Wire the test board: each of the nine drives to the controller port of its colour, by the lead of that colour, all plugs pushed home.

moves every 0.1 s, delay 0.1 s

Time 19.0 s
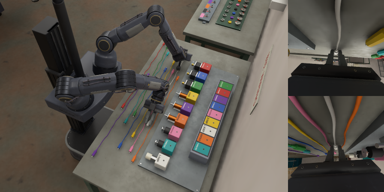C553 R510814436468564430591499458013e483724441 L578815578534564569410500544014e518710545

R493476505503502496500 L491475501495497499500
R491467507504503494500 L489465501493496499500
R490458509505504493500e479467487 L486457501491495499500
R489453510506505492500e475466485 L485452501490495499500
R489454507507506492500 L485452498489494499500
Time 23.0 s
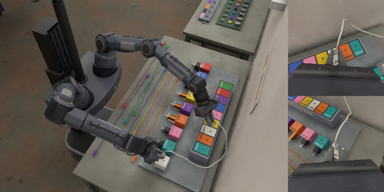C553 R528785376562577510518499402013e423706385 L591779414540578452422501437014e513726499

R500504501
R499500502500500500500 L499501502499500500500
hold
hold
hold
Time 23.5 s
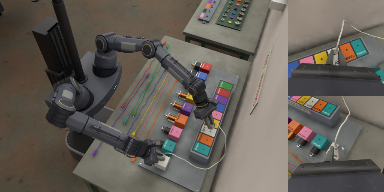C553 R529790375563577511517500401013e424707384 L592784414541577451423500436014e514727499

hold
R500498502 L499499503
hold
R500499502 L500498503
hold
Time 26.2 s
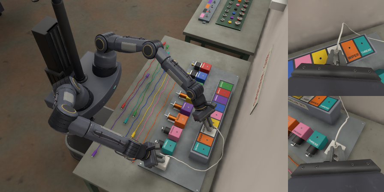C553 R529799376565576511517500401013e426713381 L592792414542575449423500436014e516730500

L499515502
L499514502
R499506501 L499509502
R499502501 L499503502
R499499501 L499500502
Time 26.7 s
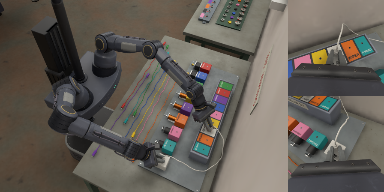C553 R529799376565575511517499401013e426713381 L592792414542575449423500436014e516730500

R499497501 L499498502
R499499501 L499500502
R499501501 L499502502
R499502501 L499503502
hold
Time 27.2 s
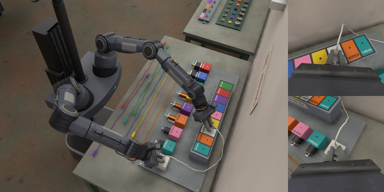C553 R529799376564576511517500401013e426712382 L592792414541576450423500436014e515730500

hold
R500502501500500501514 L499502502501500500514
R500501501
hold
hold
hold
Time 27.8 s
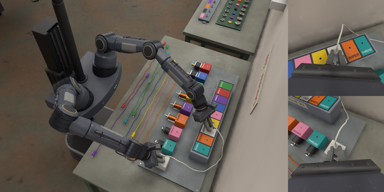C553 R529799376564576511517500401013e426712382 L592792414542576450423501436017e515730499

hold
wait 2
R499499501
hold
hold
R497495501 L498495503
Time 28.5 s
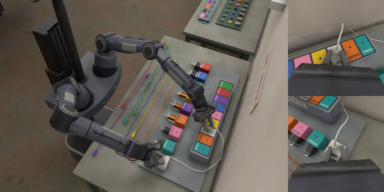C553 R529799376563577511517500401027e426712382 L592792414541577451423501436028e515730499

R495489501 L496489505
R491481500 L493480509
R487474500 L491474512
R483470500499499501500 L488469516501501500500
R481470501498498503500 L485470520504502501500e495473518
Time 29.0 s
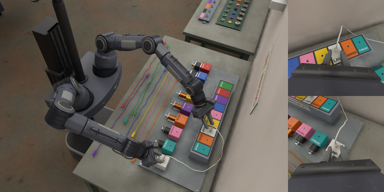C553 R525792375563577511517500401027e421707384 L590785417542576451423501436028e514722503

R477475503496497506500 L481473525508504501500
R475483506494495509500 L477480530511506502500
R474488508492493511500 L474484534514508502500
R473492508490493513500 L472487536516509502500
R472494509490493513500 L472489536517509502500
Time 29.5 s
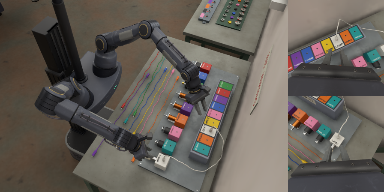C553 R513781377552585508525494403027e415696392 L579772431536585460418509444028e509705513

R471493509490492514500 L472489538517509502500
R471493508490492514500 L472488538517510502500
R472493508490492514500 L472488537517510502500
R472494509490492514500 L472490538517509502500
R471495508490493514500 L472492539518509502500
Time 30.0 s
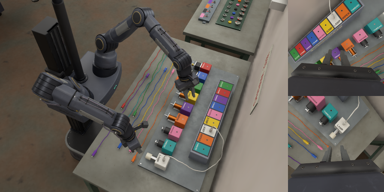C553 R498777380530595496541483410027e413687402 L564766450527594482409520464028e501694521

R471499508490493513500 L472498539518509501500
R471504508491493513500 L472505539517509502500
R470510508491492514500 L471514540517509502500
R470514508490492514500 L471521540517509502500
R470517508490492514500 L470525540517510502500
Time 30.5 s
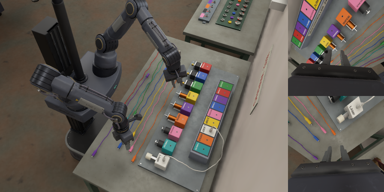C553 R482779384507598481557480421027e411683408 L549767470524597508404525487028e493686527

R471517508490493513500 L471525539517509502500
R471518508490493513500 L472525539517509502500
R470518508490492514500 L471525540517509502500
R470518508491492514500 L471525540517509502500
R471517508491493513500 L471525539517509501500
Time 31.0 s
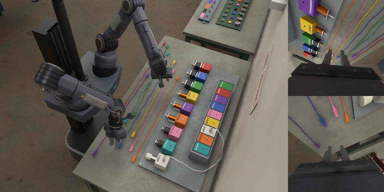C553 R466789387488591461573482434027e415683409 L533781491524591534403521512028e489683529

R471517508490493513500 L471525539517509501500
R471516508490493513500e525511491 L472524539517509502500
R471517508490492514500e530515490 L472524540517509502500
R472516508491493514500 L472524538516509502500
R474514508491493512500 L474522535515508502500
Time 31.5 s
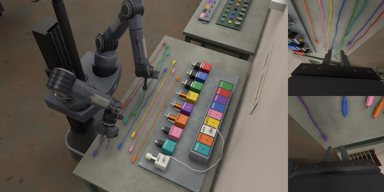C553 R452797391475579445584490446027e427687406 L519794510528579555406512532028e489685521

R478511506492494510500 L479517529512506501500
R484509505495496507500 L484512521509505501500
R491505503497498504500 L490507512505503501500
L495504507503501500500
R498500501499500501500 L498501503501500500500
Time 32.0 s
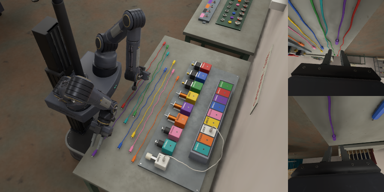C553 R441804393468565431590499457027e442696404 L507803525535565567411500545028e491691510

hold
hold
R500499501
hold
L500500500
L500501500
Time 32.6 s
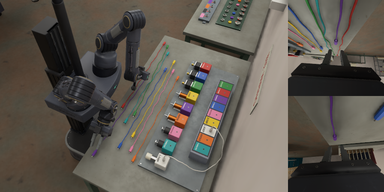C553 R441804393467564431590499457027e443696404 L507804526534565568411500545028e491691509

L500501500
hold
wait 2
R498503499500500500496 L501503503500500500496
R497508498 L502508506500499500500
R496514495500501500500 L504513509e512512495
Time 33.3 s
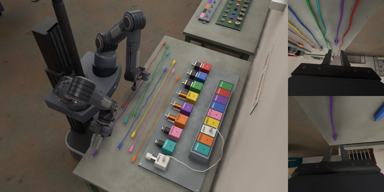C553 R441805393467564431590500457027e443696404 L507805526534565568411500545028e492692508

R495518493500502500500 L506518511500499499500
R496518495 L505519509
R497515498500501500500 L502515506
R498511499 L500510503
R499506500 L500506501
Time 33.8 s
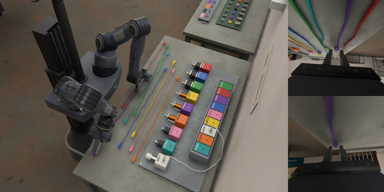C553 R439813390466564432589500455023e449704400 L510813530534564569410500544024e498699504

R499502501 L500503501
hold
hold
R500499501500500500476 L499499501500500500476
hold
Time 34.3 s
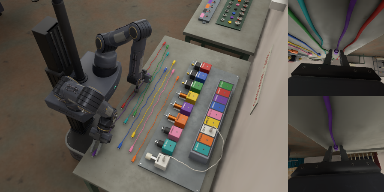C553 R439815390465564432589500455023e450706400 L510815530534564569410500544024e498701503

L499500500
R499500500
hold
hold
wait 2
R501494501501500499500 L501494499498499500500
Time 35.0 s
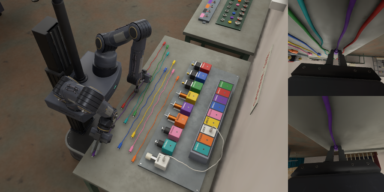C553 R439815390465564432589500455013e450706400 L510815530534564569410500544014e498701503

R503487500502501498500 L502487498497498500500
R506476500503503496500 L504476497495497500500
R509466500504504494500 L506466494493496499500
R512456500505504493500 L508456491491495499500
R514451499506504492500 L510452490490495499500
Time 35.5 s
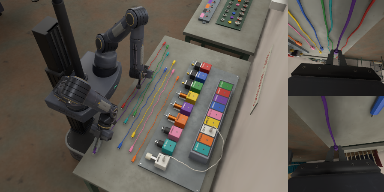C553 R442803390467570437587497451013e438694403 L512803528531570565408505539014e494691514

R517450500506505491500 L513451490489494498500
R520454501506506490500 L516454491488493498500
R525463504507506489500 L523463492487493499500
R531470508508506488500 L530470493486492499500
R536478511509507488500 L537478494485491498500
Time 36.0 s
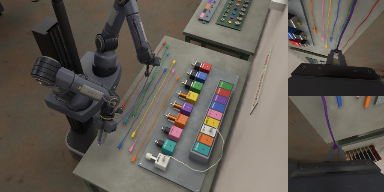C553 R452782391475582448581489443013e411679414 L520781523526581552405513527014e481678541

R540483513509507487500 L542483494484491497500
R542486515509507486500 L544486495484491498500
R542486515510507486500 L544486495483491498500
R541486515510508486500 L545486495483491497500
R541486515509508486500 L544485494483491497500
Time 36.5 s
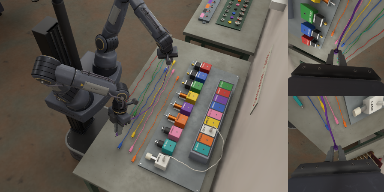C553 R476771399492595469568482429013e411679415 L545771520522594528402522503014e481678549

R542486515509507486500 L544485494483491498500
R542486514510507486500e510506492 L544485494483492498500
R542485514510507486500 L544485494484492498500
R541485514509507487500 L544485494484491498500
R542488517509507487500 L541487491484491498500
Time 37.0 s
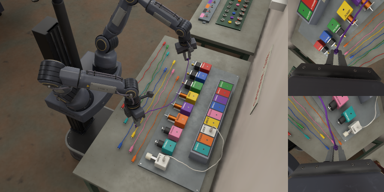C553 R499764407513598486552481416013e416681412 L570763517523597502405523479014e489682550

R542492521508507487500 L538490485485492497500
R543497526508506488500 L533494477486493498500
R543501530507505490500 L529498471487493498500
R542506533506505491500 L525502466489494498500
R541508536506505491500 L522503464490494498500
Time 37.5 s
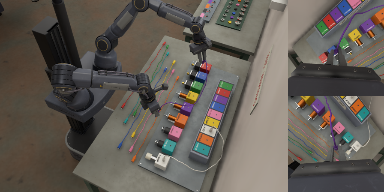C553 R523762421532595498538486409013e427685411 L590760506528594480410518460014e501690548

R541509537506504491500 L522503462490495499500
R542509538506504491500 L522503461490495499500
R542509537505504491500 L522504462490494498500
R542509536505505491500 L522503463489494498500
R541509536506505492500 L522503464489495498500
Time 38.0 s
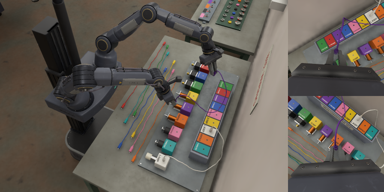C553 R546767441546589505528491405013e445690416 L603763485533588466415512448014e511700538

R540510534506504492500 L521505465490495499500
R535514529505504492500 L519509468491495499500
R528518522504504492500e525517512 L516515474492495498500
R519524512504503493500e519516507 L511522483493496498500
R512529505503502495500e516514505 L508528490494497499500
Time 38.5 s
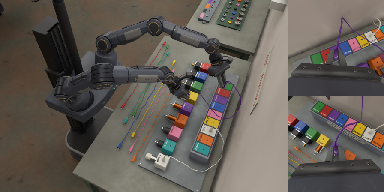C553 R565775457558581509520497402013e461698425 L614769469538581455421504439014e520714529

R506529500502502496500e513512504 L505529495495498499500
R503526499502501497500e511510504 L503526498496498499500
R501520498502501498500e508508503 L501519498
R501511498 L500510499499499500500
R500505499500500499500 L499504499
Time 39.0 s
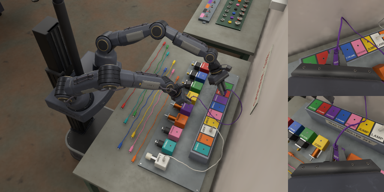C553 R568789457563577511517501401013e467703428 L617782467541577451423501436014e523721529

hold
R498499500
L498499500
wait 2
L498498500
R498499499
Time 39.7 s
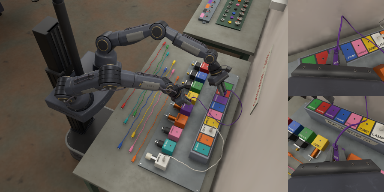C553 R568790457563577511517500401013e468704428 L617783466541577451423500436014e523721529

hold
hold
hold
R499506500500501500500 L498506499499500500500
R499512500 L497512498
R499513500 L498513499
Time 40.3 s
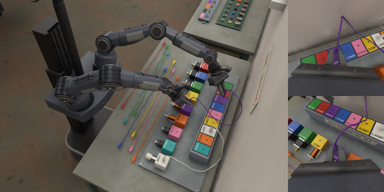C553 R568790457563577511517500401013e468704429 L617783466541577451423500436014e524722529

R499510500 L499510500
R499508500 L498508500
R499507500 L498507500
R499507499 L499507500
R499510499 L498510500500501500500
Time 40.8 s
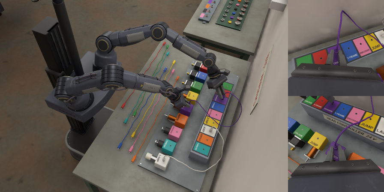C553 R568796457563577511516500401013e470706431 L617789466541576450423500436014e524724530

R499512499 L498513500
R499513499 L498516500
R499514499 L498517500
R499515499 L498518500
R499513499
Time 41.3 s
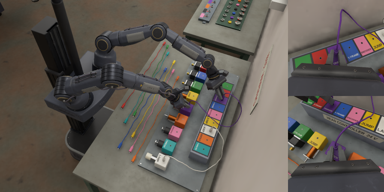C553 R568798457565575511516500401013e471706432 L617792466543575449423501436014e525725530

R499511499 L498513500
R499507499 L498508500
R499503499 L498502500
R499500499 L498499500
R499498499 L498497500
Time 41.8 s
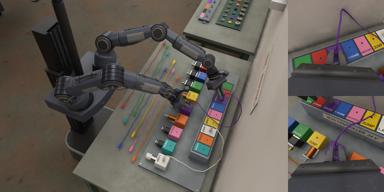C553 R568798457564576511517500401013e471707432 L617792466542575449423500436014e525725530

R499500499 L497499500
R499503499 L497501500
L497502500
hold
hold
